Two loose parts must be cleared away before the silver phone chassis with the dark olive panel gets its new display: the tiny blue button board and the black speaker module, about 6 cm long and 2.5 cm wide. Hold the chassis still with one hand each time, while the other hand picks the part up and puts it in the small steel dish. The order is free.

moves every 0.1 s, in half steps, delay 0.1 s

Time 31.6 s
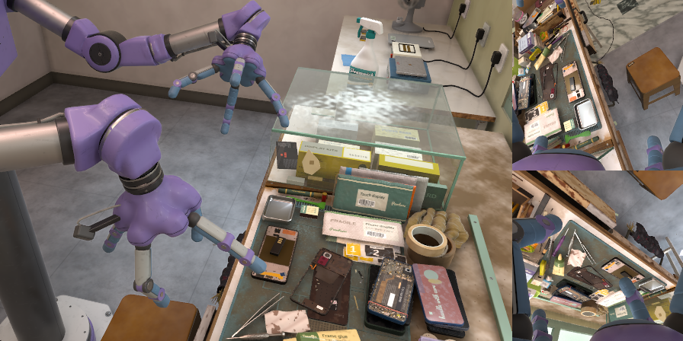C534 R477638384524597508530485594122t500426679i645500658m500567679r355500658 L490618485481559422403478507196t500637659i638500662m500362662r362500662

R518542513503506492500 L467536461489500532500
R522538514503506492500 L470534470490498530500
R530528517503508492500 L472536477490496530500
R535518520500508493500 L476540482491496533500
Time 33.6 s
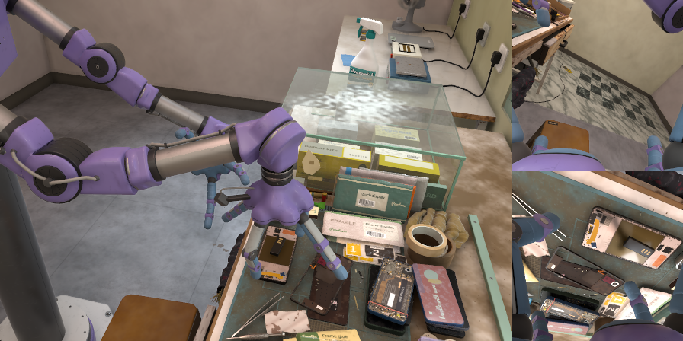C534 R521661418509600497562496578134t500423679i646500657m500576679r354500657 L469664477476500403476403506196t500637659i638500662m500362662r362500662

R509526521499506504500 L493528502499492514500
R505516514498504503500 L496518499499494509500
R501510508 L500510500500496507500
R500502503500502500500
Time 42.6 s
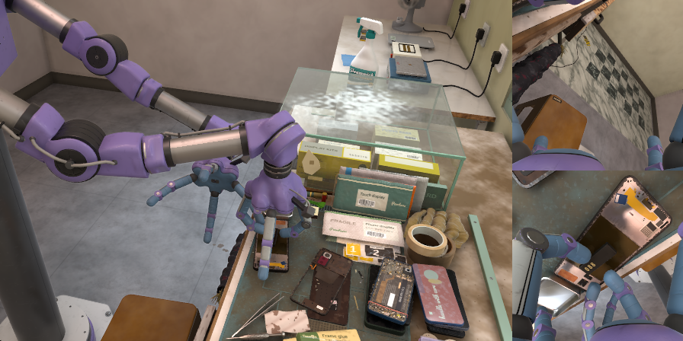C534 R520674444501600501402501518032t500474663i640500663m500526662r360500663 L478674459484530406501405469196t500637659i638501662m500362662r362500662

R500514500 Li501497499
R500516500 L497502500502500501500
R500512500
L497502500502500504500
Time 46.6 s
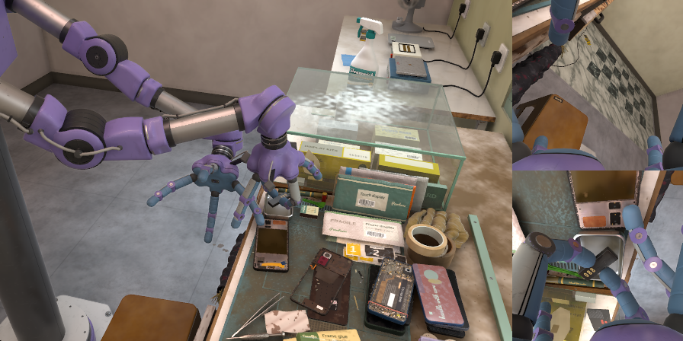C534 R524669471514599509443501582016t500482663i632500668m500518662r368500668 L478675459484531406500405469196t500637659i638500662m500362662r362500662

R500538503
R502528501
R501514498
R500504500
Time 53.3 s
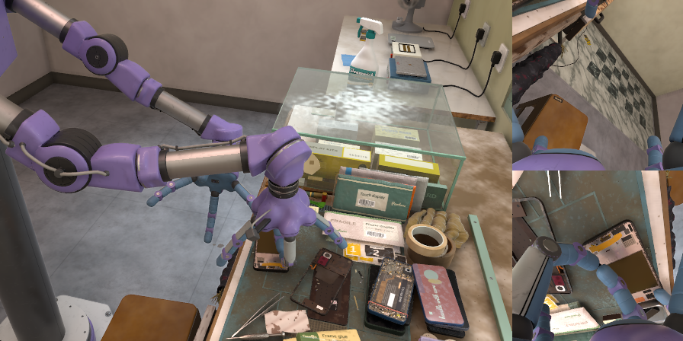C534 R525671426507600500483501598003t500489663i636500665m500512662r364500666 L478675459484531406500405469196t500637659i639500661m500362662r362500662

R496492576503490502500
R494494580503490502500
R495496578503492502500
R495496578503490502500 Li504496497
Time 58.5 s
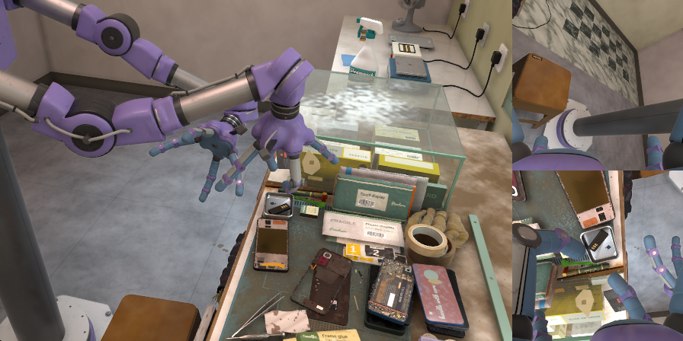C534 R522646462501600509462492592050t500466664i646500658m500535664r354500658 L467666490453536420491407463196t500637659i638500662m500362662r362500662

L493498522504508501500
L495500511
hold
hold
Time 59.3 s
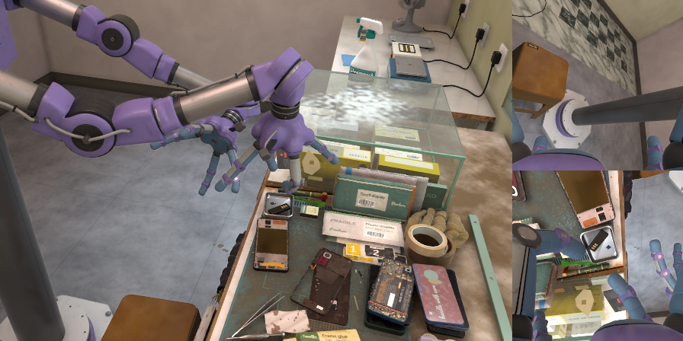C534 R522646462501600509462492592050t500466664i646500658m500535664r354500658 L465666496448539424489409460196t500637659i638500662m500362662r362500662

hold
hold
hold
hold
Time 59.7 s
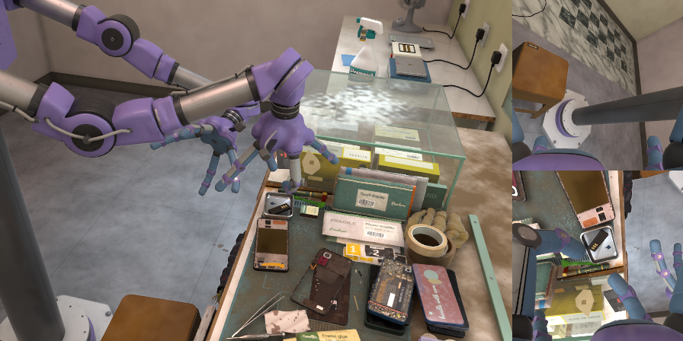C534 R522646462501600509462492592050t500466664i646500658m500535664r354500658 L465666496448539424489409460196t500637659i638500662m500362662r362500662

done
